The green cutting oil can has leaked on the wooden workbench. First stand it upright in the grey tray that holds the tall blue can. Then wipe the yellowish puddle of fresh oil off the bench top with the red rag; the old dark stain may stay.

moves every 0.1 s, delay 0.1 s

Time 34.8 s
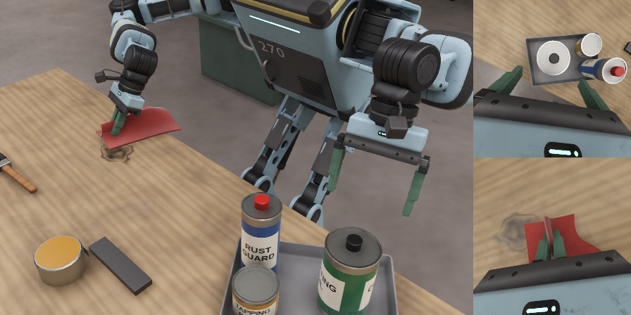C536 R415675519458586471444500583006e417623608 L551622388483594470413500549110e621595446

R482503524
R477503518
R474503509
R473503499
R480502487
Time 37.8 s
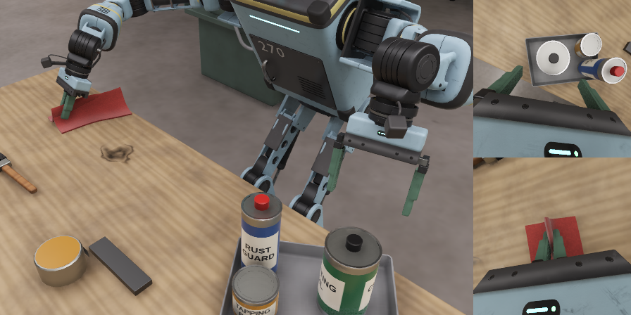C536 R372673539462587468436500577006e418618628 L551622389483594470413500549110e621595446

R455500528
R459502526e500496503
R465504522
R473504517
R481504512
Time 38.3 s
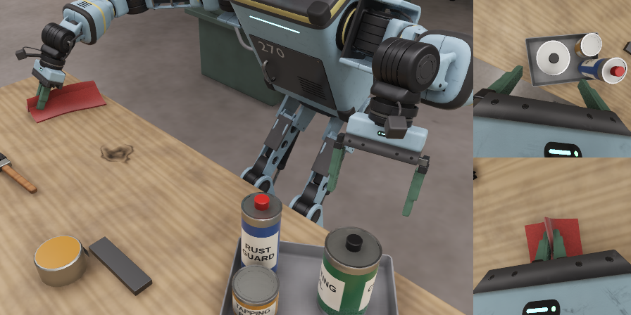C536 R351674553462587468436500577006e418616631 L551622389483594470413500549110e621595446

R490503507
R497501503
hold
hold
hold
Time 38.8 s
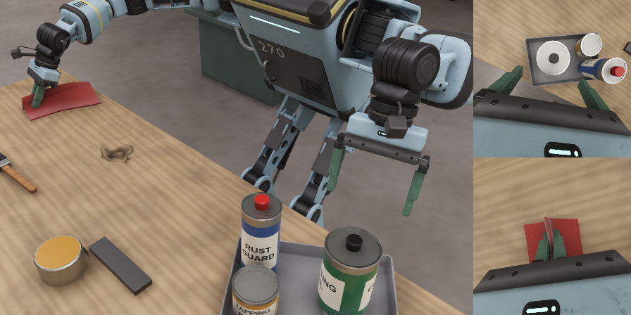C536 R347675556462587468436500577006e418617631 L551622389483594470413500549110e621595446

hold
R500500500500500500540
R500500500500500500540
R500500500500500500540
R500500500500499500540
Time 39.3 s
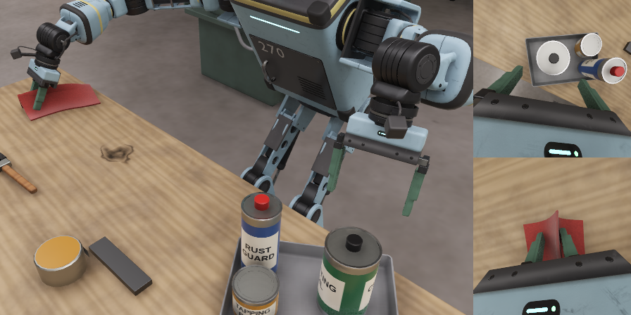C536 R347675556462587468436500577046e418617631 L551622389483594470413500549110e621595446

R500500500500500500540
R500501500500500500540
R500501499500500500535
hold
R500500500
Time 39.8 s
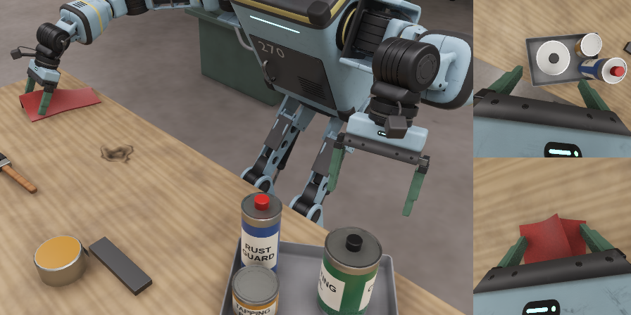C536 R347675556462587468436500577109e418617631 L551622389483594470413500549110e621595446

hold
R500498501
R501489501
R502478502
R505464504
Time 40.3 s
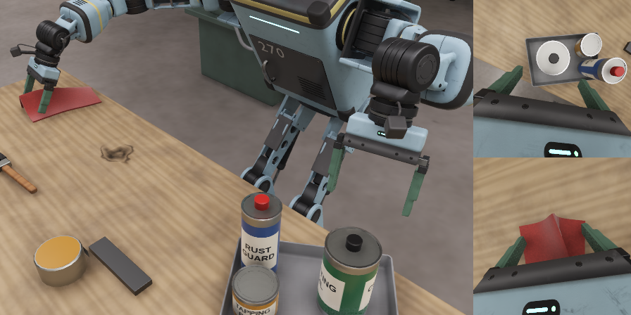C536 R348672556462587468436500577109e418616631 L551622389483594470413500549110e621595446

R509455507
R513453511
R515456513
R513467511
R509478508
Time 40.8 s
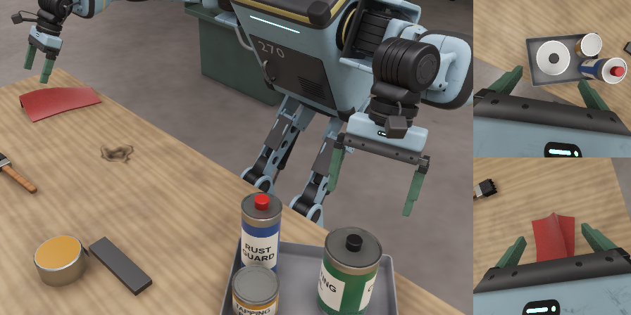C536 R354648561461586468436500577109e421609641 L551622389483594470413500549110e621595446

R504490504
hold
R500500500
hold
hold
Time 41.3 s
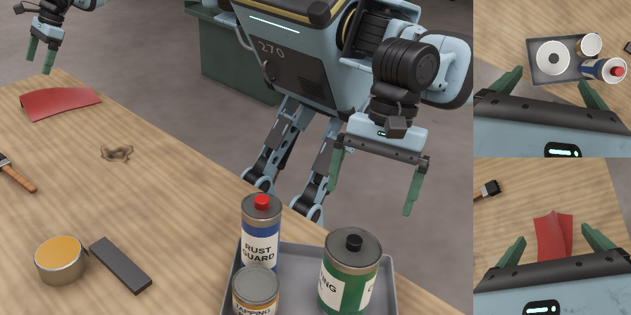C536 R355645562462587468436500577109e421608642 L551622389483594470413500549110e621595446

hold
hold
hold
hold
hold
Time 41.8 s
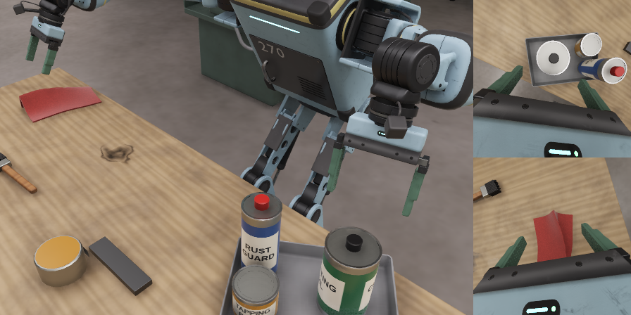C536 R355645563462587468436500577109e421608642 L551622389483594470413500549110e621595446

hold
hold
hold
hold
hold
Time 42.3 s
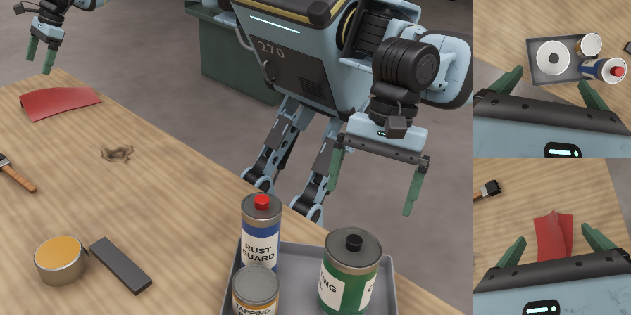C536 R355645562462587468436500577109e421608642 L551622389483594470413500549110e621595446

hold
hold
hold
hold
hold
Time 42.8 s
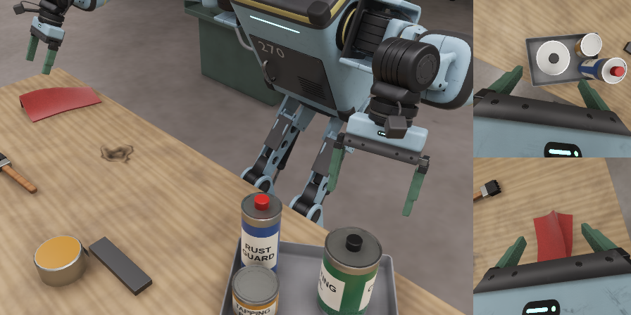C536 R355645562462587468436500577109e421608642 L551622389483594470413500549110e621595446

done
